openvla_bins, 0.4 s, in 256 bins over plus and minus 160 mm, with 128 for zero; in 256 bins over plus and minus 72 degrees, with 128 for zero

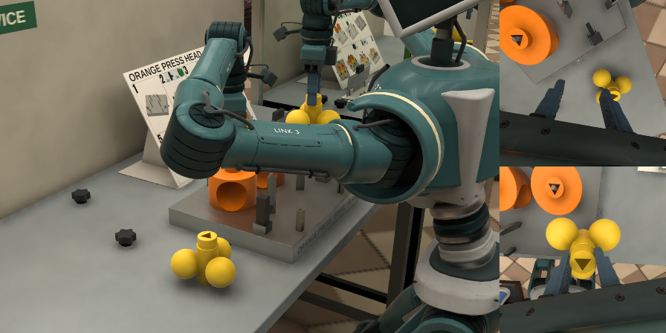R 141 -153 1359, -1 92 40, 25 -39 89, 34. L -42 -28 1144, -1 91 40, 24 39 -89, 52. Base. Camera 644, 1 -92 -40

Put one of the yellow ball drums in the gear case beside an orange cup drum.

110 132 91 128 131 130 0 128 128 128 128 128 128 121 128 128 128
